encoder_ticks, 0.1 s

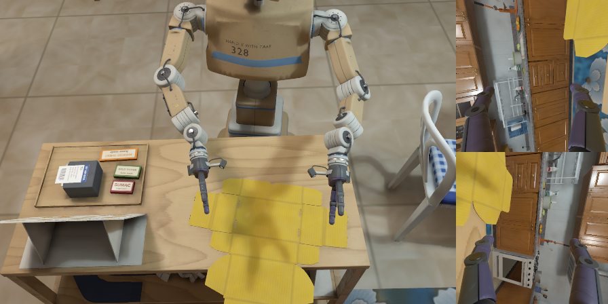R joints 77 9 -72 47 -8 -23 73, 766 -92 1056, 93 28 -25, 24 7 97, 126, tips 0 -75 146, 0 74 147. L joints 73 19 -40 51 -16 -35 52, 785 296 1104, 96 0 -29, -29 0 -96, 126, tips 0 75 146, 0 -74 147. Torso joints 480. Base. Camera 1351 102 2163, -58 -11 -81, -14 99 -4
2929,2145,1225,2581,1953,1785,2879,126,0,-75,146,0,74,147,2876,2269,1592,2624,1864,1648,2635,126,0,75,146,0,-74,147,480,0,0,2048

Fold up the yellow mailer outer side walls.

2923,2147,1259,2593,1947,1773,2851,126,0,-74,146,0,74,147,2877,2268,1608,2632,1862,1639,2624,126,0,75,146,0,-74,147,459,0,0,2048
